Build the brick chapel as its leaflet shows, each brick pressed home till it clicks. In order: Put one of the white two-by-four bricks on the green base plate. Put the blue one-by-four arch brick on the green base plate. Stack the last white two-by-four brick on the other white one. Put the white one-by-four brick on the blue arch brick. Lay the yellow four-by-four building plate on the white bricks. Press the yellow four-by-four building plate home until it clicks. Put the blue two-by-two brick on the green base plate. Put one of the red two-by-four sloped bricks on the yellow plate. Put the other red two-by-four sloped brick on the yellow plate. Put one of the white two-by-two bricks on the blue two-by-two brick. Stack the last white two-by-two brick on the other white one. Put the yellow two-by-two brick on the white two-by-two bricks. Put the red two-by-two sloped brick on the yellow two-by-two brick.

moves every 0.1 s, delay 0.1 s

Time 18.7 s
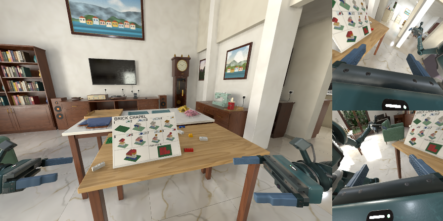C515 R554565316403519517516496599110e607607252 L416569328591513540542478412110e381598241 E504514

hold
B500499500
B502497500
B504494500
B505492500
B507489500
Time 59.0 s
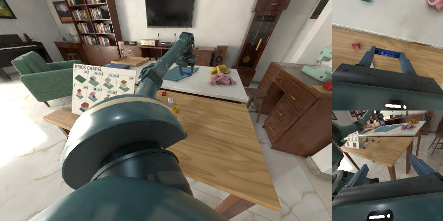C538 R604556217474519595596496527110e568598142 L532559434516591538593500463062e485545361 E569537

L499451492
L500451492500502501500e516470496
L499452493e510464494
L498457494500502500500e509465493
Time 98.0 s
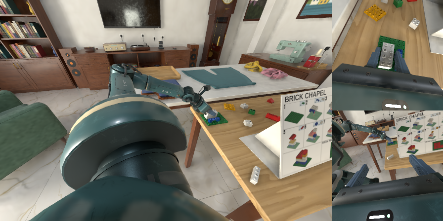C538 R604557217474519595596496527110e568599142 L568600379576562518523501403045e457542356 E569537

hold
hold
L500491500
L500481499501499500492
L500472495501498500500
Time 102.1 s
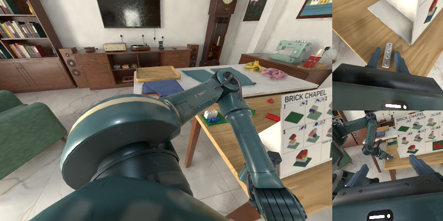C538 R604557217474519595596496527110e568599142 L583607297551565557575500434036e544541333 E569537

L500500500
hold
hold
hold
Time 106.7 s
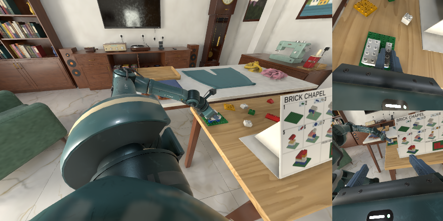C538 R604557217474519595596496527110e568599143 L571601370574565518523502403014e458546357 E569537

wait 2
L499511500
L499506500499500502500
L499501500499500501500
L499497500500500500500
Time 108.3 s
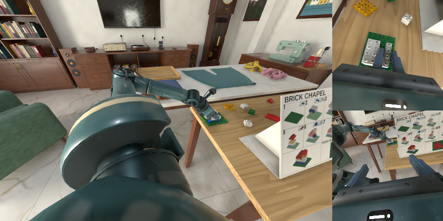C538 R604557217474519595596496527110e568599142 L570601369574565518523501403021e457546356 E569537

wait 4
L499501500
hold
hold
hold
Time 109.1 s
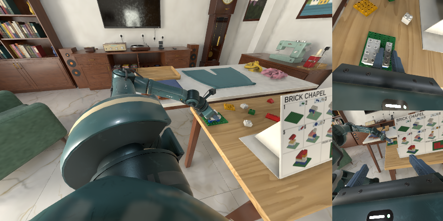C538 R604557217474519595596496527110e568599142 L570601369574565518523501403021e457546356 E569537

L500491500
L501481501500499500540
L503473504500495500540
L507472507500491500540
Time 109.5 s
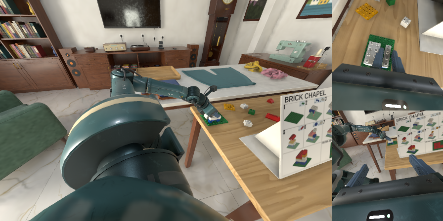C538 R604557217474519595596496527110e568599142 L570594370573565521526501404032e456546356 E569537

L515480512500487500540
L521490518500483500540
L524498521500482500536
L525501522501482500500
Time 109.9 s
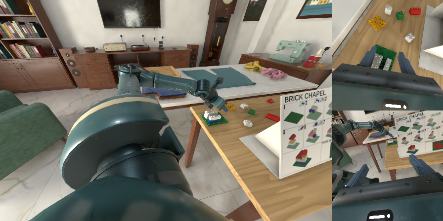C538 R604557217474519595596496527110e568599142 L578588377566565537548501412068e468541359 E569537

L525503522501482499500
L525503521500482499500
L524502521500482500500
L524502521500482500500
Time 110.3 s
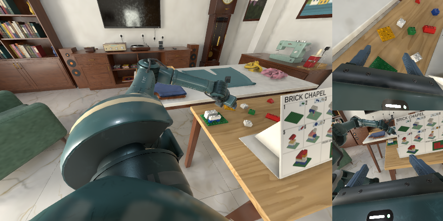C538 R604557217474519595596496527110e568599142 L589589387554565554570501429086e487537361 E569537

L523503521501482500500
L523502521501482500500
L524502520501482499500
L524504520501483499500
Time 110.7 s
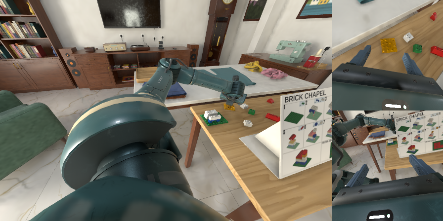C538 R604557217474519595596496527110e568599142 L600590396537564567587500451086e507537357 E569537

L520509517500484500500
L516515514500485500500
L510518509501489500500
L504519505501493500500
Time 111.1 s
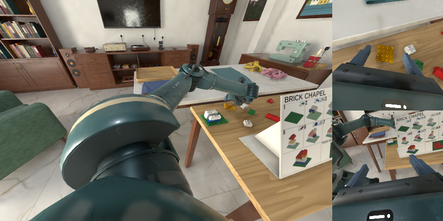C538 R604557217474519595596496527110e568599142 L607596403522564574596500471086e524542350 E569537

L501511502
L500504501
L500500500
hold
hold
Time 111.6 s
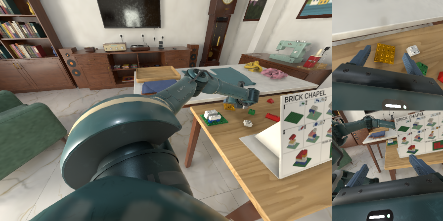C538 R604557217474519595596496527110e568599142 L607599403520563575596500474086e526544349 E569537

L500503504
L501508508500499500500
L501514510
L501517509
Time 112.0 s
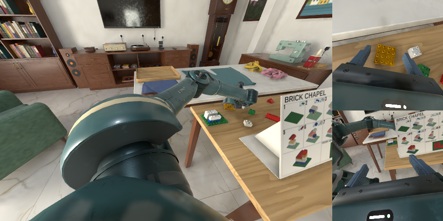C538 R604557217474519595596496527110e568599142 L608602406519564575597500475086e527546348 E569537

L501516506
L500513502
L499507500
L500502500
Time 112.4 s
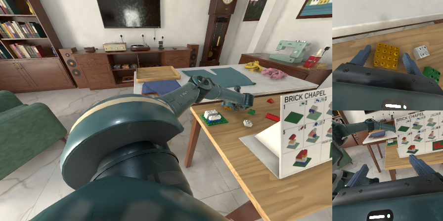C538 R604557217474519595596496527110e568599142 L608608408520563575597500475086e529550347 E569537

hold
L500500500500500500465
hold
hold
hold
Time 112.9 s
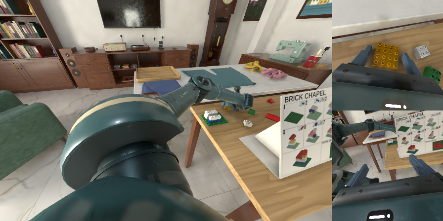C538 R604557217474519595596496527110e568599142 L608608408520563575597500474072e529550347 E569537

hold
hold
hold
hold
L500492500
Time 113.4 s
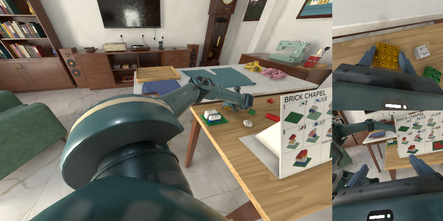C538 R604557217474519595596496527110e568599142 L608608408520563575597500474062e529550347 E569537

L500483500
L500480499499502500500
L499481496499505500500
L496479488499509501500
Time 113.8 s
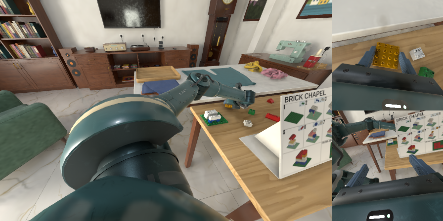C538 R604557217474519595596496527110e568599142 L608601407521564574596500472062e525545349 E569537

L491475480499513501500
L487473473499515501500e463478517
L483474468498517501500
L481477472498517502500
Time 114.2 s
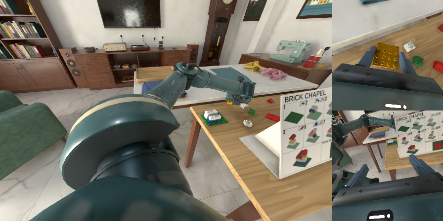C538 R604557217474519595596496527110e568599142 L603589397535565568589501454062e509536357 E569537

L480479480499517501500
L481484488499518500500
L481486494499518499500
L479489496500518498500
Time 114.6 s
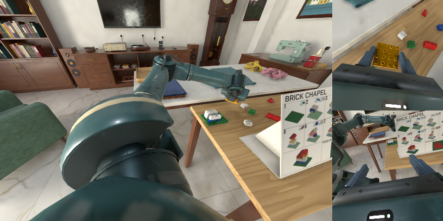C538 R604557217474519595596496527110e568599142 L595581389551566555573501432062e490535360 E569537

L478491495500517498500
L476494492500517499500
L473499488500518499500
L469506482500518499500
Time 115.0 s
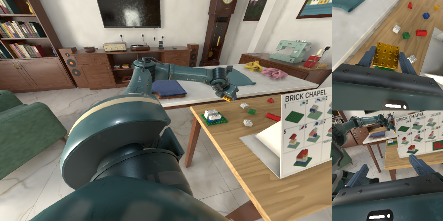C538 R604557217474519595596496527110e568599142 L584578386565565540552500415062e471540360 E569537

L467512478500517500500
L471522479501515501500
L478530483501513500500
L487529490500509500500
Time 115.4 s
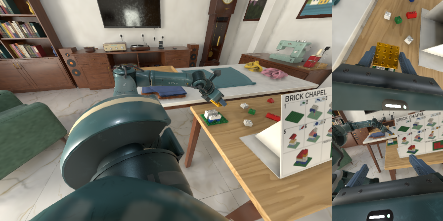C538 R604557217474519595596496527110e568599142 L571585377573564524530501405062e456545356 E569537

L494523496499505501500
L498513499500502501500
L500504500500501500500
L500500500
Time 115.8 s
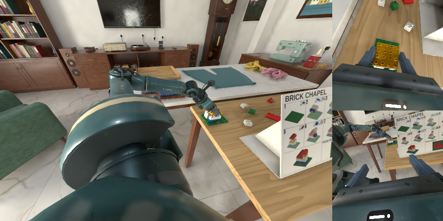C538 R604557217474519595596496527110e568599142 L569593375574564518523501403062e455546355 E569537

hold
hold
L500503499
L499506499500500499500
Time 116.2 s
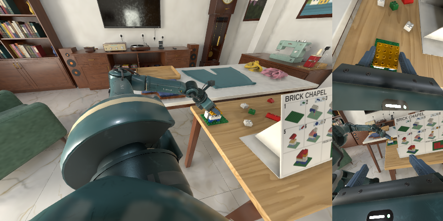C538 R604557217474519595596496527110e568599142 L569594375574564518523501403062e455545355 E569537

L499505500
L500504500
L500503500
L500503500
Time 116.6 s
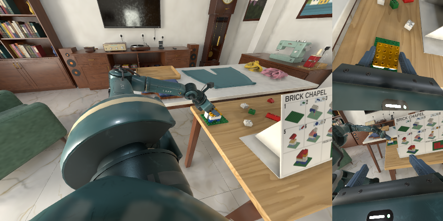C538 R604557217474519595596496527110e568599142 L569596375575564518523501403062e455546355 E569537

L500505500
L500507500500500501500
L500509500
L499512500499500503500
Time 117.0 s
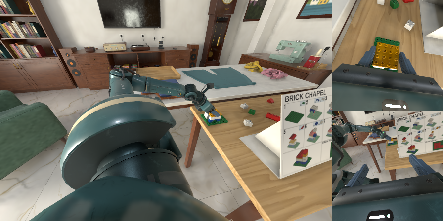C538 R604557217474519595596496527110e568599143 L569596375575563519523502403062e455546356 E569537

L499513500
L499514500
L499511500
L499508500499500502500
L500505500
L500502500499500501500
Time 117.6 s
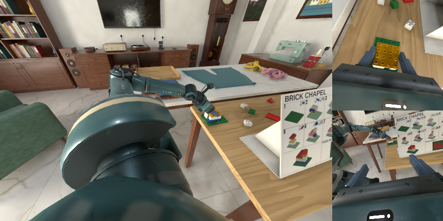C538 R604557217474519595596496527110e568599142 L569596375575563519523502403062e455545355 E569537

hold
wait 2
L500502500499500500515
hold
hold
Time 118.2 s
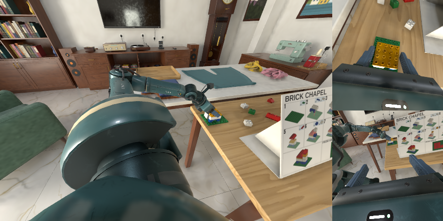C538 R604557217474519595596496527110e568599142 L569597375575564518523501403077e455545355 E569537

hold
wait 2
L499493500
L498487499
L493489498
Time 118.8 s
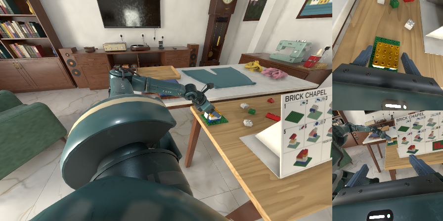C538 R604557217474519595596496527110e568598142 L568595375575564518523501403077e454546355 E569537

L488495498
L491498499
L497500499499500500500
hold
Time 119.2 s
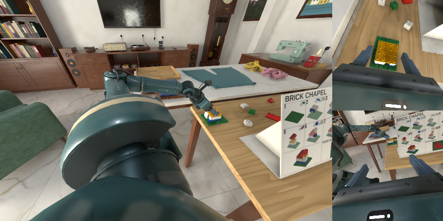C538 R604557217474519595596496527110e568599142 L565592374575564518523501403077e450546353 E569537

L500500500500500500462
L500500500
hold
hold
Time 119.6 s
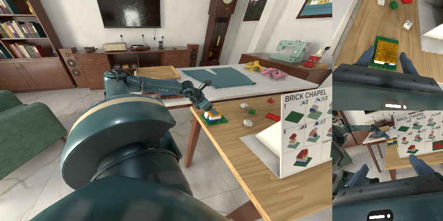C538 R604557217474519595596496527110e568599142 L565592374575564518523500403060e450546353 E569537

hold
hold
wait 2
L500501500
L500503500
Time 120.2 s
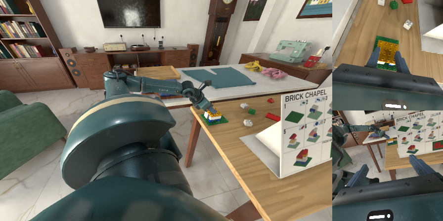C538 R604557217474519595596496527110e568599142 L565592374575564518523500403039e450546353 E569537

L500506500
L500510500500500501500
L500512500500500502500
L499515500500500503500
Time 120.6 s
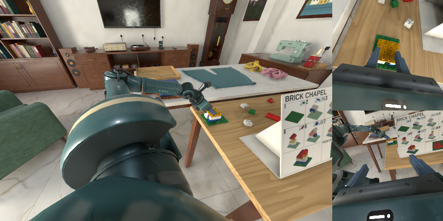C538 R604557217474519595596496527110e568599142 L565595375575564518523500403039e451546354 E569537

L499520500501500504500
L499522500501500505500
L499524500501500506500
hold
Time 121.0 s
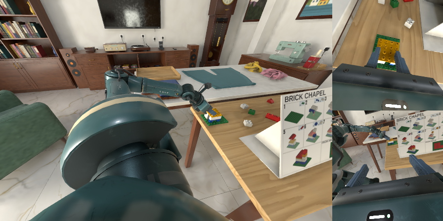C537 R604557217474519595596496527110e569599143 L566595375575563519523502403039e452546355 E569537

L499524500499500506500
L499524501496500506500
L499524501493500505500
L499524501494500505500
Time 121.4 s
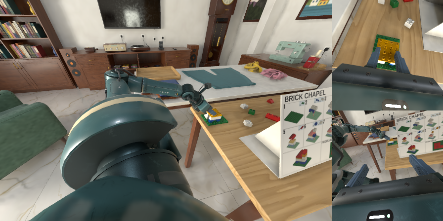C537 R604557217474518595596496527110e569599143 L566595375575563517522500403039e452546355 E569537

L499522501
L499516501498499504500
L499508500499499502500
L499501500500500502500
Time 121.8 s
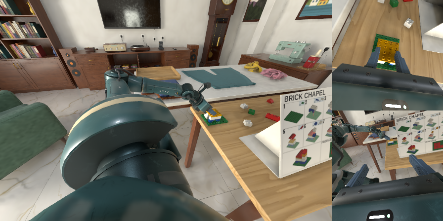C538 R604557217474519595596496527110e568599143 L565595375576563517523500403040e451546354 E569537

L501494501501500501500
L508491502
L515493503
L518498504
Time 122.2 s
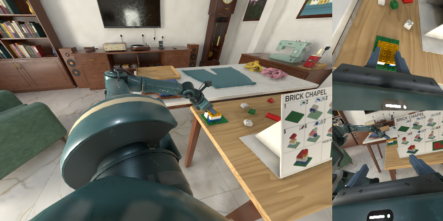C538 R604556217474519595596496527110e568598142 L567593375575563518523500403039e454545355 E569537

L516502503
L509504502
L503505501
L500508501500500501500
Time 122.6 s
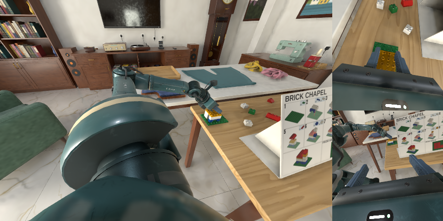C538 R604557217474519595596496527110e568598142 L573594376575564518523500403039e458544357 E569537

L500512500500500502500
L500514500500500502500
L499518500501500504500
L498521500501500505500
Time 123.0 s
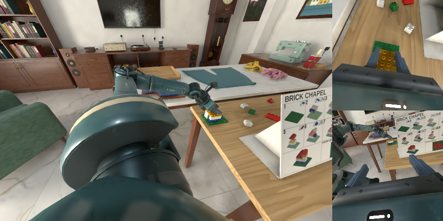C538 R604557217474519595596496527110e569599143 L573595377575564518523501403039e460544358 E569537

L498523500501500506500
L498524500501500506500
hold
L498524500497500505500
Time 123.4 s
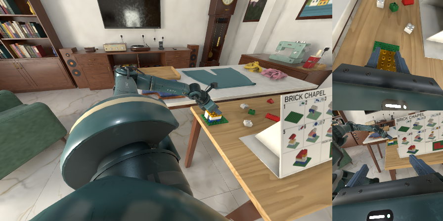C537 R604557217474519595596496527110e569599143 L574595377575563519523502403039e460545358 E569537

L498524500494500505500
L498524501494499505500
L498523501
L498516500498500504500
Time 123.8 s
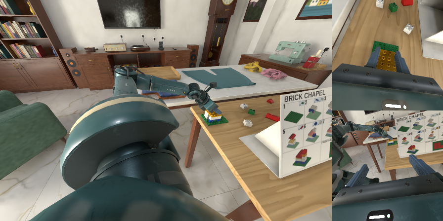C537 R604557217474518595596496527110e569599143 L573595377576563517523499403039e460545358 E569537

L498508500499500503500
L499501500499500502500
L499494500500500501500
L499489500
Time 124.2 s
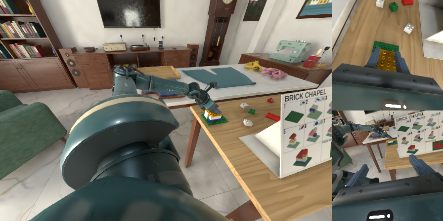C538 R604556217474519595596496527110e568598142 L572595376575564518523500403039e458544357 E569537

L500489500
L500494500
hold
hold
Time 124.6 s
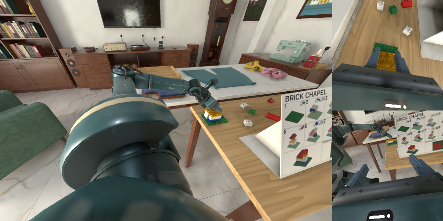C538 R604556217474519595596496527110e568598142 L572591376575564518523500403039e458544356 E569537

hold
R502500500499503500500 L501493500
R504499499497506499500 L500484498500501500500
R509496498494510499500 L499479490500503500500
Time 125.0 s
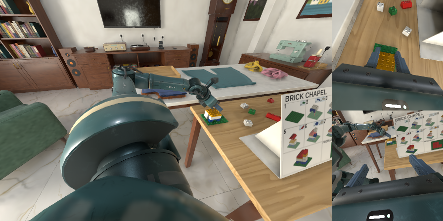C538 R605556217478521595597496523110e568598141 L572588376575564517522500402039e457544356 E569537

R514494497493513500500 L498478481500505500500
R518491495492515500500 L496480470500507500500
R520489494491516500500 L494482460500508500500
R521489494491517500500 L492482457500509500500
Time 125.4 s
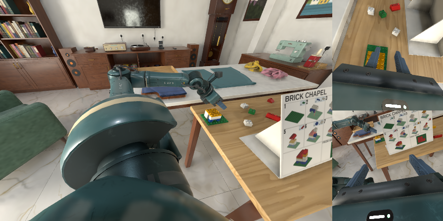C538 R612552215499533594600498501110e571591135 L571579363576564510513501401039e454544355 E569537

R522489494491517501500 L490482459500510500500
R521489494492516502500 L489485465499510500500
R521489493492516502500 L489490473499509500500
R520489493491516502500 L491499483500507501500
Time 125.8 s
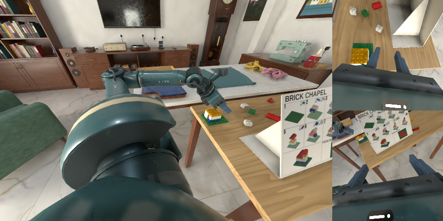C538 R621547212522545587597499477110e575580130 L566572348577564499498500400039e450545353 E569537

R520489492492516503500 L495506491500505500500
R520489492492517504500e514477500 L498507496
R520489493492516504500
R518489493493515504500 L500501500
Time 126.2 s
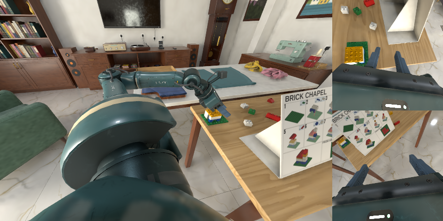C538 R630542209539557573588499453110e582569130 L565574345577564496494501400039e448545352 E569537

R515491493494514504500
R510494495495511503500
R506497497497508502500
R503498499499504501500
